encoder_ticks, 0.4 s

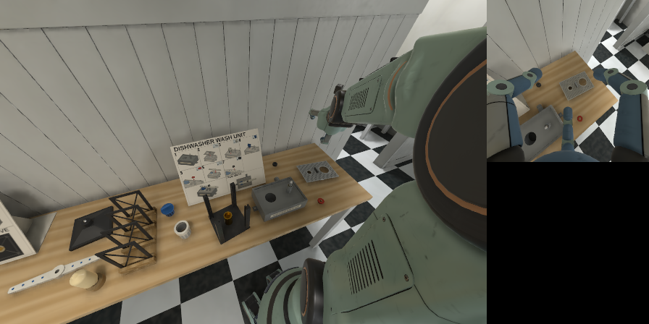R joints 46 -10 126 0 9 119, 342 -362 390, 50 -59 -64, -86 -40 -31, 89, tips 0 -53 147, 45 26 146, -45 26 146. Torso joints 290. Base. Camera 42 168 724, 61 -35 -71, -50 -86 0
2569,1929,3482,2053,2153,3407,89,0,-53,147,45,26,146,-45,26,146,290,0,0,2048

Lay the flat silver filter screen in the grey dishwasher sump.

2568,1927,3483,2045,2153,3415,90,0,-53,147,45,26,147,-46,26,147,290,4,-15,2046
